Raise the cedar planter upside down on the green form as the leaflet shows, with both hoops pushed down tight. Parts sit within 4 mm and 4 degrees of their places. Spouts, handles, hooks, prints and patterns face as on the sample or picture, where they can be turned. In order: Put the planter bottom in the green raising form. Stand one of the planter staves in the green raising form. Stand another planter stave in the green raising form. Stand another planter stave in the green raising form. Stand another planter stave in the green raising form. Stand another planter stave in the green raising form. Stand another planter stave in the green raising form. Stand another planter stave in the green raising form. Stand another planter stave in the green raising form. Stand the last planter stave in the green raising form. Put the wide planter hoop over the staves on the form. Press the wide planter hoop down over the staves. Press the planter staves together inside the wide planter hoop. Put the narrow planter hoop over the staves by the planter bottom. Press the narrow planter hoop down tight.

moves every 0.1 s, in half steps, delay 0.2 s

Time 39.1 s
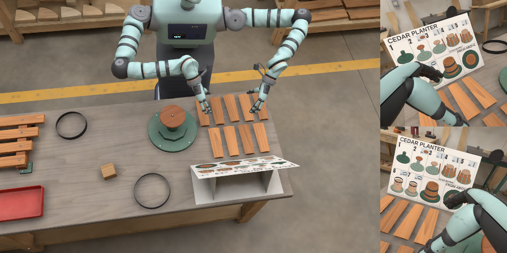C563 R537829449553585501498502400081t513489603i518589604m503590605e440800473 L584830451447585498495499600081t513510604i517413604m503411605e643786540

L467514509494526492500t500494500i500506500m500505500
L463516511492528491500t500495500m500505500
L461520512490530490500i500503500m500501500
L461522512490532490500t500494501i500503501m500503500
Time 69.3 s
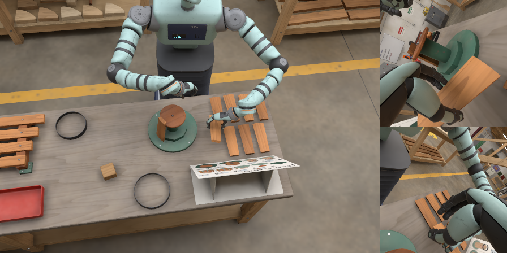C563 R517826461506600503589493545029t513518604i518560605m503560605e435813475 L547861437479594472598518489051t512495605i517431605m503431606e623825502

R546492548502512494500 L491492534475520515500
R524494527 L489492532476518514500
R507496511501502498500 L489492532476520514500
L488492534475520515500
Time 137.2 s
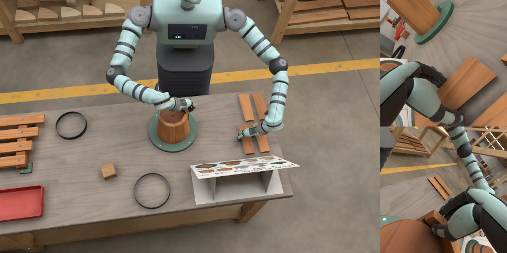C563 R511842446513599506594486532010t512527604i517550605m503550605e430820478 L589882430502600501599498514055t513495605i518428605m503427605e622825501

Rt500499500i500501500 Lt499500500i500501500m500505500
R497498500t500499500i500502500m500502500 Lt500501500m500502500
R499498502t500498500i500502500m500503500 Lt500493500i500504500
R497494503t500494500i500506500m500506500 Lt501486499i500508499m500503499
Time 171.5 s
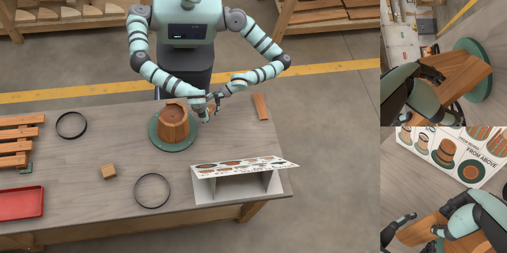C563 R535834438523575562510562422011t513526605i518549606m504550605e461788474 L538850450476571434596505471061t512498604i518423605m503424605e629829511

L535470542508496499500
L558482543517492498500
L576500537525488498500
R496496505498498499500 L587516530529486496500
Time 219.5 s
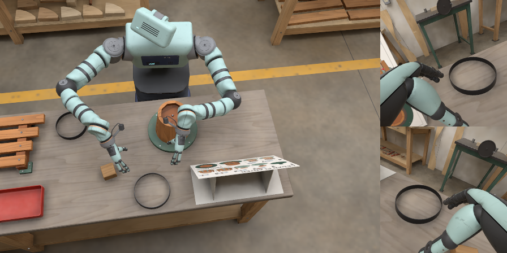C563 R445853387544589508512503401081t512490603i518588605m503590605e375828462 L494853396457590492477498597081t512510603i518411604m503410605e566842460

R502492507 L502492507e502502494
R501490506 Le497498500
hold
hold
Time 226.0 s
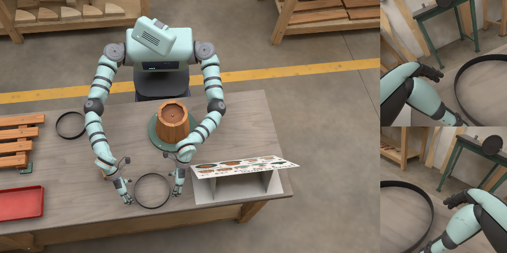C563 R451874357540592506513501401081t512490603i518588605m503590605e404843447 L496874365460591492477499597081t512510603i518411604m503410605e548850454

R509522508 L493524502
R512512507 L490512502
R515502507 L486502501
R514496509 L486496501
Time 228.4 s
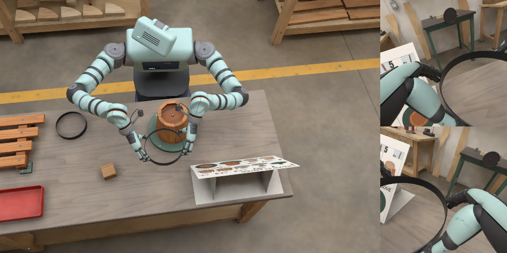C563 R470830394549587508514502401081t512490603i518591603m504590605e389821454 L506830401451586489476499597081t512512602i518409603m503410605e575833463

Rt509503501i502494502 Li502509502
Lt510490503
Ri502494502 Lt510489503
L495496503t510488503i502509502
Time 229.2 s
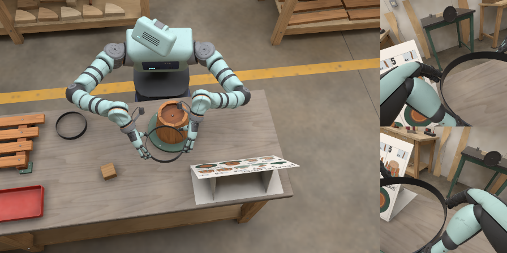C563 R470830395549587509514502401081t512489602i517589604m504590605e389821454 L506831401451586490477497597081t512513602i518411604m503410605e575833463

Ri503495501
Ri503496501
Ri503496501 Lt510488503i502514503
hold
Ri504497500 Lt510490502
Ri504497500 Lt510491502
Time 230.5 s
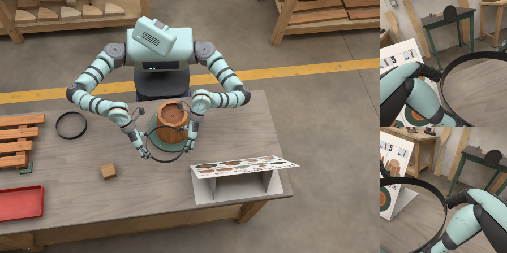C563 R471832398549586510514503401081t513490602i518591604m504590605e391821460 L508832405451587491476497597081t513512602i517412604m503410605e578833468

Lt506494501i503514503 B464520501
Ri503498500 Lt501493501 B474514501
Ri503499500 Lt503492502
R497508487t508504501i503499500 Lt501493502
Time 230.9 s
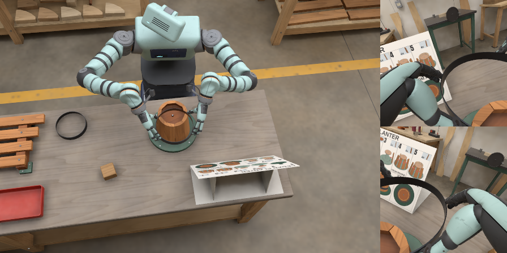C563 R481829418548587509514502401081t513489602i518590604m504590605e399821475 L518829424450586489476499597081t512513601i517413604m503410605e585833484

Ri503499500 Lt506494502
R505496504498500499500i503499499
Ri503500499 Lt506494502
Ri503500499 Lt505493502
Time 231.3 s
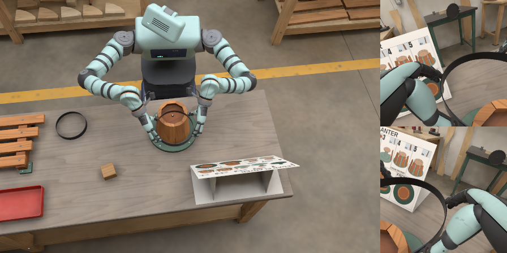C563 R480832415549587510514503401081t513489602i518590604m504590605e399822475 L516831421451587490475497597081t510513601i517413604m503410605e585833484

R506494508i503500499 Lt503493502
Rt507504500i503500499 Lt506494502
Ri503501499
Lt506494502
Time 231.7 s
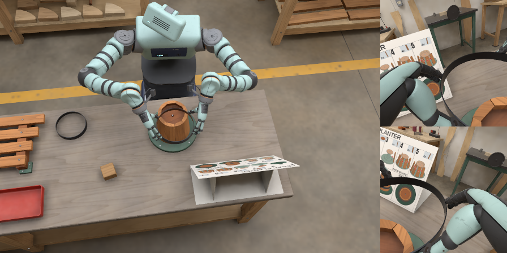C563 R480830416549587509514502401081t513489602i518590604m504590605e399821475 L517831423451586489475498597081t510512601i517413604m503410605e585833484

Rt507504501 Lt505494502
Ri503500499 Lt502493502
Rt507504501i503500499 Lt506494502i504513503
Ri503500499
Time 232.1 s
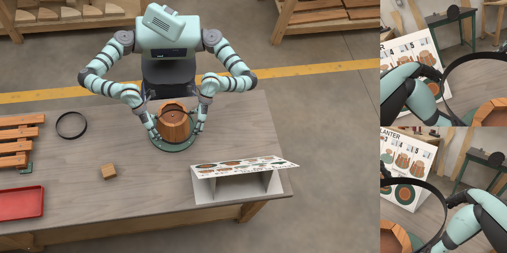C563 R480830416549587509514502401081t512490602i518591603m504590605e399821475 L517830423451586489475498597081t510513601i517413604m503410605e585833484

Ri503500499 Lt506494502
Rt507504501i503500499
Lt504494502
Lt502494501
Lt506494502
Rt507504501i502500499
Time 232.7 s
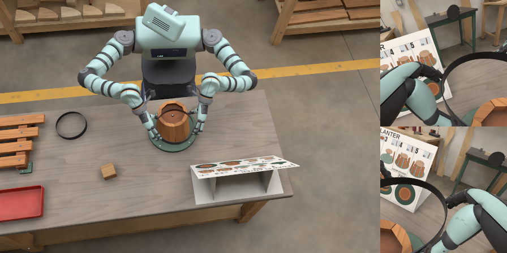C563 R480830416549587509514502401081t512490602i518591603m504590605e399821475 L517831422451586489475498597081t510512601i518413605m503410605e585833484

Ri502500499 Lt505494502
Lt504494502
Lt506494501
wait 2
Lt505495501
Lt502495501
Lt505496501
Li502513502
Ri503499499
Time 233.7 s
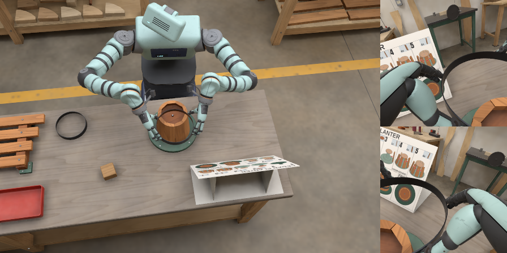C563 R480830416549587509514502401081t511490602i518592603m504590605e399821475 L517831422451586490475498597081t511511601i518413605m503410605e585833484

Lt502495501
Lt506496501i502513503
Lt505496501
Lt505496501
Lt502495501
Rt507503500 Lt506496501
Ri504499500
Rt507503501 Lt506496501
Rt507504501 Lt504496501
Lt506496501
Ri503499500
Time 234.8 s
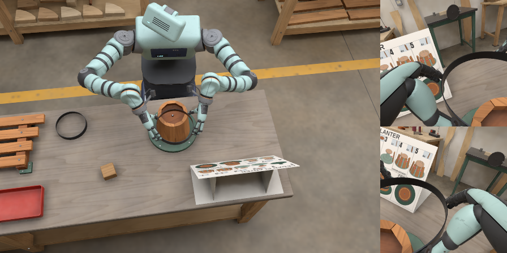C563 R480830416549587509514502401081t511490602i518591603m504590605e399821475 L517831423451586490475498597081t511511601i517414605m503410605e585833484

hold
Lt505496501
Lt502495501
Ri503498500 Lt506496501
Ri503498500 Lt506496501
Ri503498500 Lt505496501
Ri503498500
R506498515i503498500 L493498515t502495501
R501502540i503498500 L488502540t506496501
R495504569i503498500 L484506567498502499500
R492506592500500497500i503498500 L482506591t506496501
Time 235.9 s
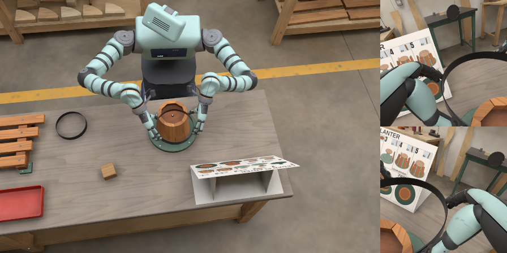C563 R480831418549587509514502401081t511491602i518591603m504590605e396821476 L517831424451586489475498597081t510510601i517414605m503410605e587833485

R492516592i503498500 L481516593t504496501i503512502
R496536564 L485536565t506496501
R500556534i502498500 L491556534e509536505
R504566514t508503501i502498500 L493568512e507554501
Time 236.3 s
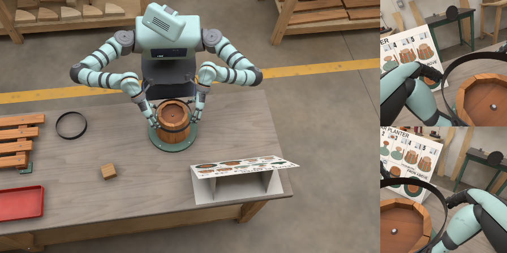C563 R478834435550586508514501401081t510491602i518591603m504590605e386822482 L514834442451587488475499597081t511511601i517414605m503410605e594832490

R506570505i502498500 L493570505t505496501e503556500
R506570505i502498500 L493570505501502498500t502495501
R508564506i502498500 L493566505t506495501
R509558508t509504501i502498500 L491558505t506496501
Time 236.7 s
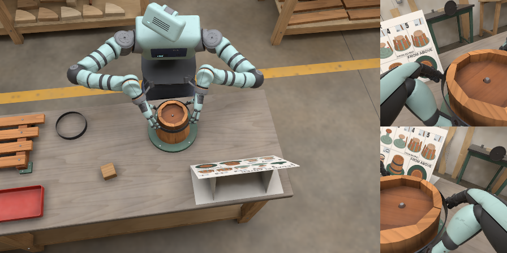C563 R478850437550586508514502401081t510490602i518591603m504590605e384829483 L514850444452587489475499597081t511511601i518414605m503410605e596842491

R513544506i503498500 L487544503t505496501
R518522507t509503501i504498500 L482522500i504513503
R519504508i505498500 L480506502t504496501
Rt512503501 Lt509496501
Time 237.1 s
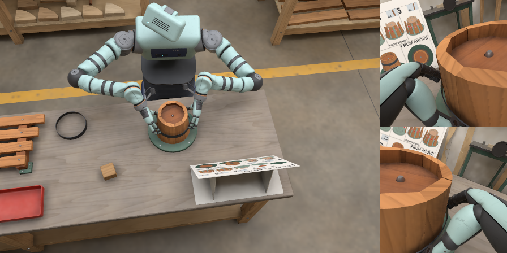C563 R478861437550586508514501401081t508490602i516592603m504590605e383834482 L514861444452587489475498597081t508510601i516413604m503410605e596848492

R516496508 L486498504
Rt514503501i507496501 L486498504
Rt515503501i507495501
Li507515503
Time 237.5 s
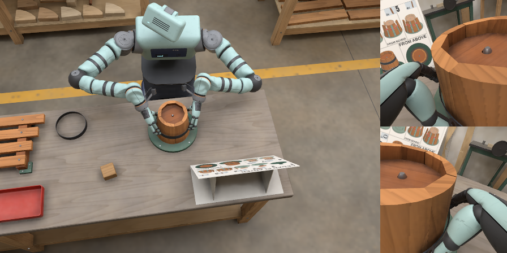C563 R479862438550586508513501401081t505490601i514593602m504590605e384834482 L513861443453587489475498597081t505509601i515412604m503410605e595848491

Ri508494502 Li508515503
Rt516504502
Ri509493502
Ri509493502 Li509515503
Rt517505502i510493502 L486498504499504502500
Ri510493502
R514500509i510493502 Li510515504
R514504509503498497500i510492502 L486502504502504501500
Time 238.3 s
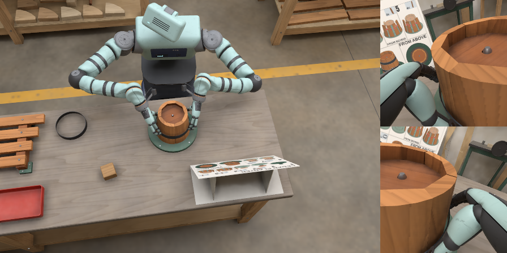C563 R479862438550587508513501401081t506489601i516593603m504590605e384834482 L513861443453587489475499597081t505510601i515412604m503410605e595848491

R514506509t517505501i511492502 L486506504503504500500
R515508510504496495500i511492502 L485506506i509516503
R516508508i510491502 L485506506503504500500
R516506508504496498500i510491502 L485506506
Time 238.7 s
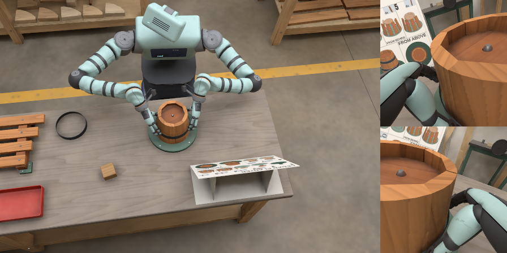C563 R479863438551586509513502401081t507489602i517593603m504590605e383835482 L513863444453588490475497597081t505510601i517411604m503410605e595849491

R516508508i510491502 L485508503503504503500i509517504
R518510507506498499500i509490502 L486510501503504503500
R518514507t516505502i509490503 L486512501t511496502i509517504
R519516508503496500500i508489503 L486514501t511496502
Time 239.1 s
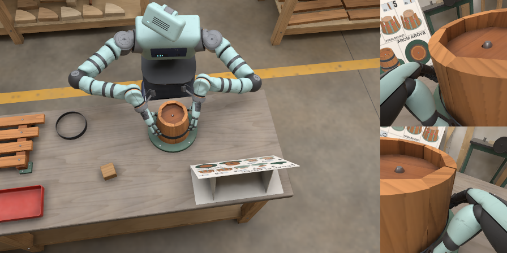C563 R478864438551585510513504401081t508489601i519593603m504590605e383836482 L513864444453588491474496597081t505510601i518410604m503410605e595849491

R519516508t515506502i506489503 L485512503
R518516510t515508502i506489503 L485510503
R517516511i505488503 L485508503
R518512510i505488503 Lt512496502
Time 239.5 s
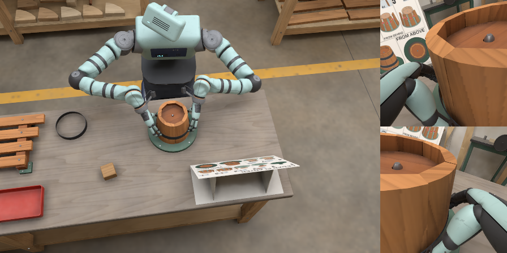C563 R479866438551585511513504401081t509486601i520593602m504590605e383837482 L513866444454588491474496596081t504510601i519409604m503410605e595850492

Rt514509502i504487503 Li507518504
Li506518504
Ri503486504 Lt512495502
Ri503486504
Rt514509503i503485504 Li506517504
Ri503485504 Li505517504
Rt515510503i502485504
Ri502485504
Ri502485504
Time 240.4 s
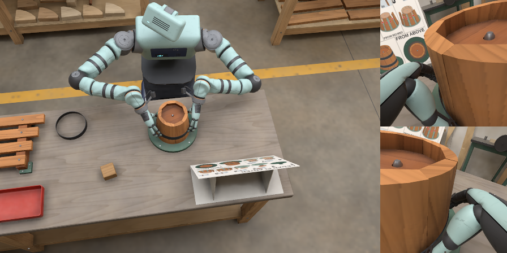C563 R479866437551585511514504401081t509486601i519593603m504590605e383837482 L513866443453588491474496597081t504512601i519409604m503410605e595851492

Rt515511503i503484504 Li505517504
Ri503484504
Ri503484504 Li504517504
Ri503483504
hold
L486502504504504501500
Ri502483504
Ri502482504
Li504517504
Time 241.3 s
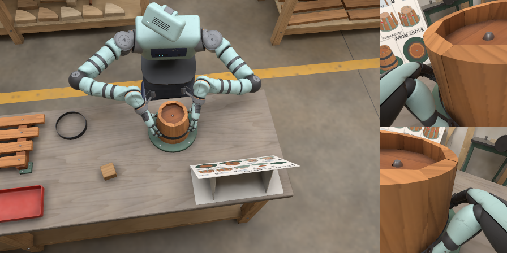C563 R479866438551585511514504401081t509487602i518593603m504590605e383837482 L513866444454588492475496597081t504512601i518409603m503410605e595851492

hold
Rt515510502
Ri503482504
Ri503481504
Rt515509502
R517512511t515508502 L486504504
R517516511505500497500 L485506506506504499500
R520520511507500495500t514508502i502480505 L483508504507504498500
R520522511508498496500 L483508504507504498500
R520522511508498496500t514507502i503480505 L483512504507504498500
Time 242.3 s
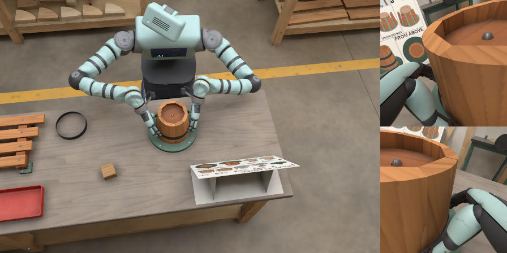C563 R479867438553584511513505401081t509487602i518593603m504590605e383838483 L513866444455589493474495597081t503512600i518408603m503410605e594850491

R520522511 L485514503
R521520512t514507501i504479505 L486512504504504501500
R521518512i504479505 L486510507
R521520512i504479505 L486512507
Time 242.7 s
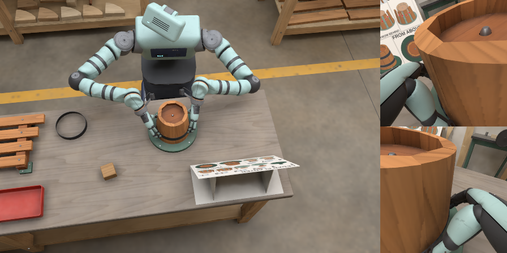C563 R479869438554583513513507401081t509486601i517592603m504590605e383839483 L512868443457590494475494597081t503512600i517407603m503410605e594850490

Rt513507502i504479505
Rt511508502
Ri505478505
hold
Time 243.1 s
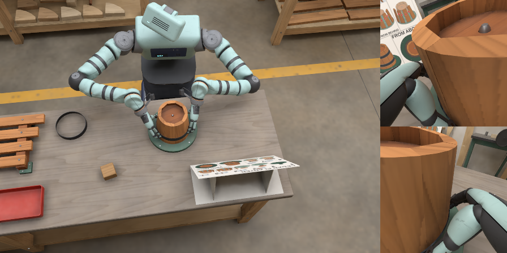C563 R479870437554583513513507401081t509485601i517592603m504590605e383840483 L512869443457590494475494597081t503513600i518406602m503410605e593851490

Rt511509503i505478505
Rt511510503i505478505
Li506520505
Rt511511503i506478505
Ri506478505
Rt511512503i506478505
Ri506478505
Rt511512504i506478505
Rt511513504
Ri506477505
R520512514503494500500
Rt512514504i506478505
Rt511514504
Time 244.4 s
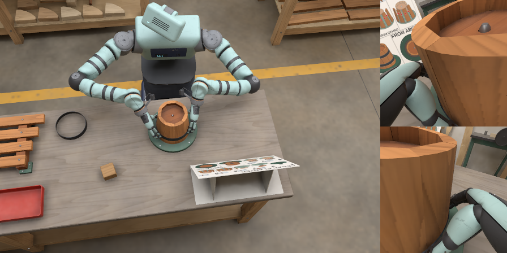C563 R479870437554583513512507401081t509485601i517592603m504590605e383840483 L512869444457590495475493597081t503512600i518406602m503410605e594850490

hold
R523512513i506477505
Ri506477505
Ri506477505
Ri506477505
Ri506477505
Ri506477505
Ri506477505 L486508504
R527512514499496504500i506477505 L485512506499504507500
R529512516498496506500i506477505 L485514506498504509500
R529512516t512513504i507477505 L486514504
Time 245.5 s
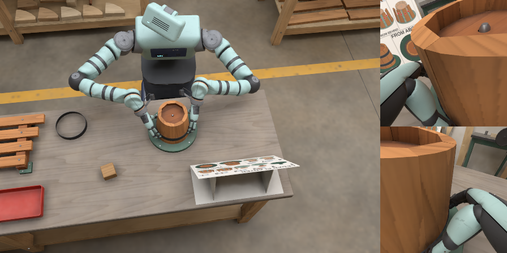C563 R479870437553584512512506401081t509485601i517592603m504590605e383840482 L512869444455589494475494597081t503512600i518405602m503410605e594851491

R527512514502494501500i507477505 Li506522506
Ri507477505
hold
Rt513513504i508477505
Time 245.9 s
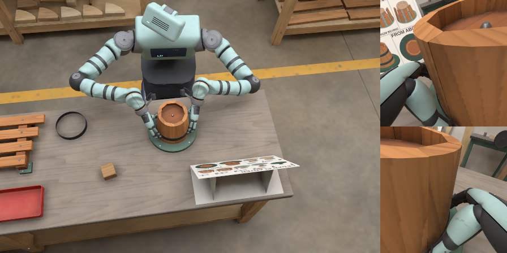C563 R479870437552585511512506401081t508485601i517592603m504590605e384839482 L512869444454589493475494597081t503512601i518405602m503410605e594852491

Lt512494502i506522506
hold
Ri508476505 Lt511495502
Ri508476505 Lt515495502i507522506
Ri508476505 Lt512495502
Ri508476505 Lt514494502
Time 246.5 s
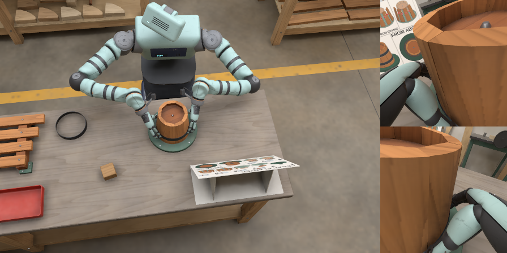C563 R479870437552585511511506401081t508485601i517592603m504590605e384839482 L512869444454589493475494597081t503512601i518405601m503410605e594852491

Ri508476505 L485510503
hold
Ri509476505 Lt515493503
Ri509476505
Ri509476505 Lt515492503
Ri509476505 Lt516492503
Rt514513504i509476505
Ri509476505 Lt516491504
Ri509476505 Lt517491504
Ri509476505 Lt517490504
hold
Lt518489504
Lt518489504
Lt519489504
